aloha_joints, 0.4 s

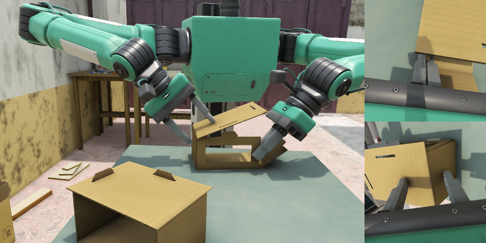R joints 112 67 -121 116 -54 44 -143, 522 -227 80, 11 67 -73, -10 -72 -68, 60. L joints 85 19 -93 89 -73 51 -36, 585 -108 37, -7 -63 -77, -99 13 -1, 1. Torso joints 554. Camera 1132 -382 254, -95 18 -24, 19 98 1
[1.491, 0.339, -1.627, 1.557, -1.272, 0.886, -0.635, 0.01, 1.952, 1.174, -2.111, 2.024, -0.934, 0.777, -2.504, 0.55, 0.554]

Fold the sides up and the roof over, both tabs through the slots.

[1.494, 0.336, -1.633, 1.556, -1.278, 0.887, -0.628, 0.00, 2.046, 1.101, -2.174, 2.030, -1.024, 0.828, -2.368, 0.55, 0.553]
